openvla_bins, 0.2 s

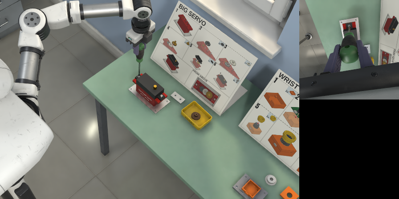R -38 -196 1598, -5 53 85, 67 -61 42, 31. Camera 1494, 5 -54 -84

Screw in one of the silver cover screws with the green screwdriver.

128 130 132 128 128 127 50
